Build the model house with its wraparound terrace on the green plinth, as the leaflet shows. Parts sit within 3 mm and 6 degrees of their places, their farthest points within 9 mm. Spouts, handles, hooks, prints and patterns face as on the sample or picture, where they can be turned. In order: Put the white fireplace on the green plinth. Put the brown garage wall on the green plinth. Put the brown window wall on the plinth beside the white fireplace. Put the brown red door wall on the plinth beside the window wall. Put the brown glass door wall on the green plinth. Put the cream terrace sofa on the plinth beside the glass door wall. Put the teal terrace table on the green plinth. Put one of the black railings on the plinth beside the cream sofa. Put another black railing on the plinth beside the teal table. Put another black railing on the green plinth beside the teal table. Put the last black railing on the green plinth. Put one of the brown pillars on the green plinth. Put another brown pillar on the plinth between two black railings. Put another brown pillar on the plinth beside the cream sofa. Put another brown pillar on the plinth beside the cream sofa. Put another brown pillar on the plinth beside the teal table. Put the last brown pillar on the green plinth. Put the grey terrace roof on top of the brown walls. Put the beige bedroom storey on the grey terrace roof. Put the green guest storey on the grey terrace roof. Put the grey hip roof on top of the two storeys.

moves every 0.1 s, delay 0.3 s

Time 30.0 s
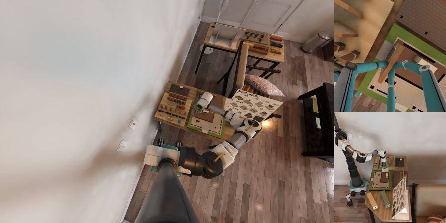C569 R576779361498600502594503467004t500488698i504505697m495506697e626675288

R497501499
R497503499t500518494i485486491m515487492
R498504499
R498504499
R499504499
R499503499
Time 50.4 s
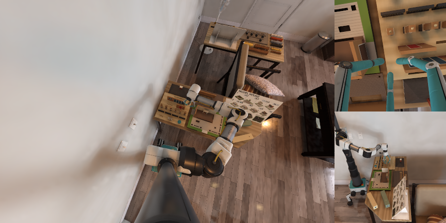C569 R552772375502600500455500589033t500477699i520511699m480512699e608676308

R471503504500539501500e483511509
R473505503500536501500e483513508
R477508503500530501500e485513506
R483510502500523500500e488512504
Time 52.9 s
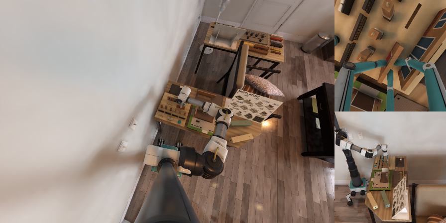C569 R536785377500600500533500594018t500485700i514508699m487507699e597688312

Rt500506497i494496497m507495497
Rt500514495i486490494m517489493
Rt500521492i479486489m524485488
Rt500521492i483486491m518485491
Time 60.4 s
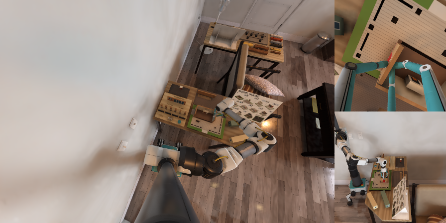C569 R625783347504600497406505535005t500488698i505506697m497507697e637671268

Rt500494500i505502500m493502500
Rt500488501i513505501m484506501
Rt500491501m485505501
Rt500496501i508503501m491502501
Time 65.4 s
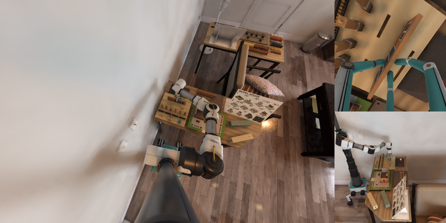C569 R526785396500600500533500594018t500484698i513507698m487507698e575689321

Rt500502500i498499500m502499500
Rt500509497i489493496m510494496
Rt500516493i481488491m519488491
Rt500520491i479486489m521486489
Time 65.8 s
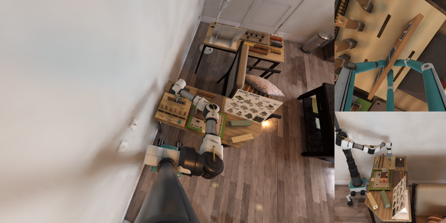C569 R526785396500600500533500594014t500486700i511507699m489507699e575689321

R499495499t500519492i485487492m515487492
R499490499t500521493i484485492m516485492
R499479499m515485492e506488503
R499467499t500520493i481486490m519486490e510482503
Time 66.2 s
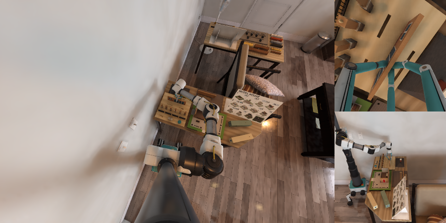C569 R526785396500600500533500594005t500488698i504506697m496506697e575689321

R499457499e512478504
R499453499t500519493i483487491m517487491e512478503
R499460499e509483502
Rt500518493i484487491m516488492e504489502
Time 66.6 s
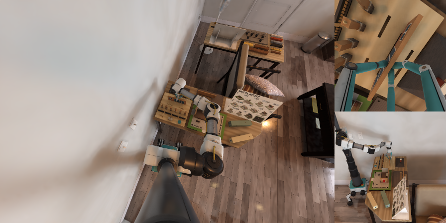C569 R526779396500600500533500594004t500488699i504505697m496505697e578685322

R499487499
hold
Rt500517494i484488492
hold
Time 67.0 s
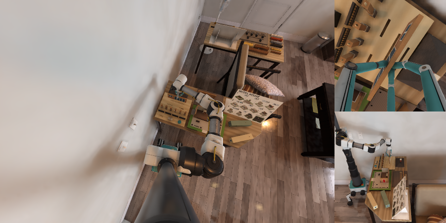C569 R526768396500600500533500594005t500488699i504505697m496505697e581681323

hold
R500487498
R503476495
R513465487
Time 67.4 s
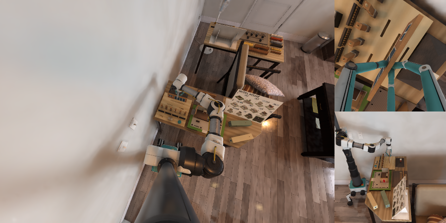C569 R526768396500600500533500594005t500488699i504506697m496505697e580680323

R524463477
R538469466500500501500e554485477
R549478458
R556487452499500501500
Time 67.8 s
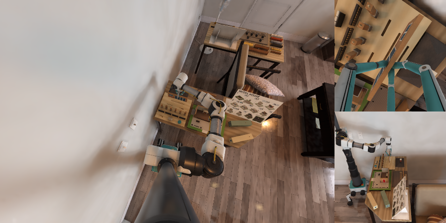C569 R528761394500600500533500594005t500488699i504505697m496505697e587677321

R558493449
R558495448
R558496448499500501500
R558496448e553491445
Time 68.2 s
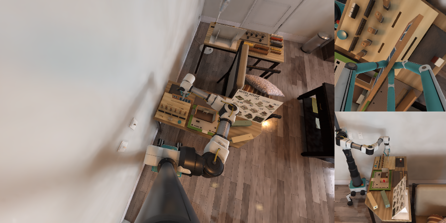C569 R545754381499600501533500594005t500488699i504506697m496505697e606674311

R558496448499500501500
R558496448
R558496448498500501500
R558496448
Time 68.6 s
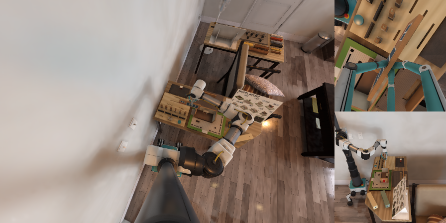C569 R561754367498600500533500594005t500488699i504505697m496505697e623672294

R558498449
R555505453
R550515459
R539529470499500501500
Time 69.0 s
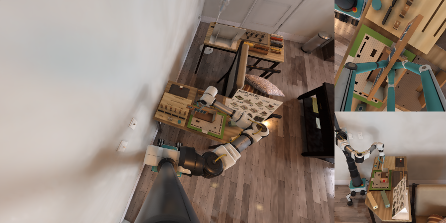C569 R579753352497600499533502594005t500488699i504505697m496505697e635669275

R528541481e506504476
R517548492e500511492
R509550500e497514502
R503547502e495516507
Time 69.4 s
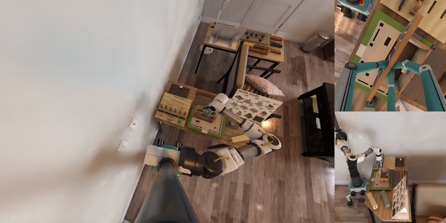C569 R594758340496600499533503594005t500488699i504505697m496505697e639668262

R501540504e495515507
R500527502e496510506
R500514501501500499500
hold
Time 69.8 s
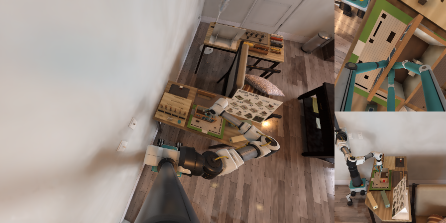C569 R597774340496600498533504594005t500488699i504506697m496505697e638673263

hold
hold
hold
R499499501
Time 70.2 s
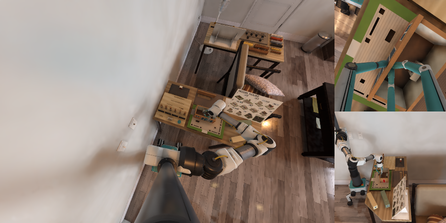C569 R598779340496600498533503594005t500488699i504506697m496505697e637674264

R499499503500500501500
R499500503
R499500502
R499501501
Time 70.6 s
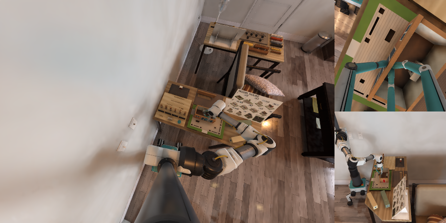C569 R598779341496600498533503594005t500488699i504506697m496505697e637674264

hold
R499501499
R499502499
R499503499
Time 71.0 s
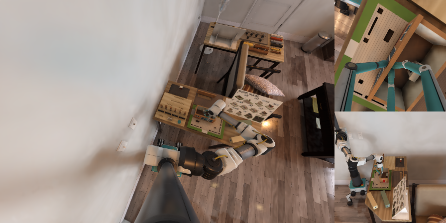C569 R598780341495600498533503594005t500488699i504506697m496505697e637675264

R499503499
R499503499
R498503499t500521492i481485489m520486490
R498506498t500530487i470479481m530480482
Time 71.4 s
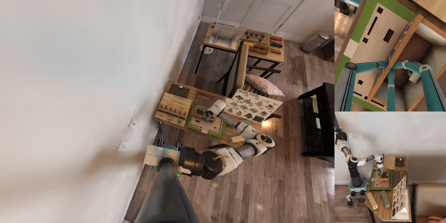C569 R598781341495600498533503594005t500488699i504505697m496505697e637675265

R498510498t500531486i469478480m532479481
R498513498i468478480m532479480
R498515498
hold
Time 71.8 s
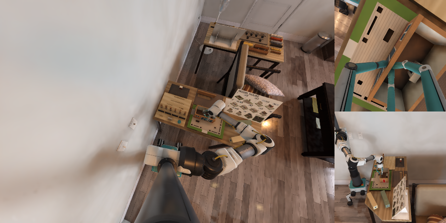C569 R598782342496600499533503594003t500489698i503505697m496505697e637676265

hold
R498508498
hold
hold
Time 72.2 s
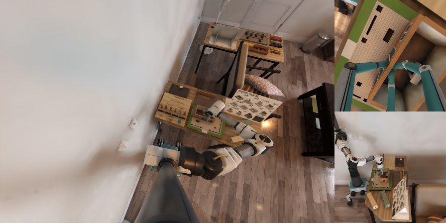C569 R599784342496600499533503594003t500489698i503506697m496506696e637677266

R498503499500500500500
R499500499t500523491i476483487m524483487
R499499499t500508497i491494496m509494496
Rt500499500i501500500m499500500
Rt500499500i501501500m499501500
Rt500499500i501501500m499501500
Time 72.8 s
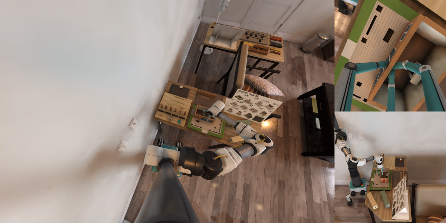C569 R599784342496600499533503594004t500489698i503506697m496506697e637677265

Rt500499500i501500500m499501500
Rt500495500i506503500m494503500
Rt500486501i515506501m487505501
Rt500489501i514505502m486505502
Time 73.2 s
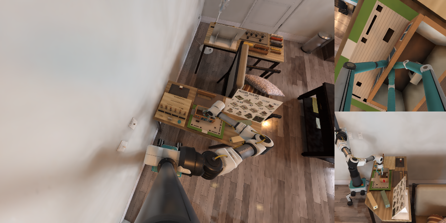C569 R598784341495600499533503594010t500486698i506508697m494508697e636677265

Rt500495501i509503502
Ri504501501m495501501
hold
hold
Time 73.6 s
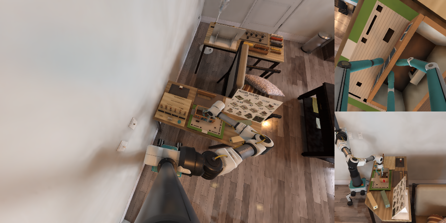C569 R598784341495600499533503594036t500474699i520513699m481513699e636677265

R499491501
R500484503
R500474503
R498469501
R490471500
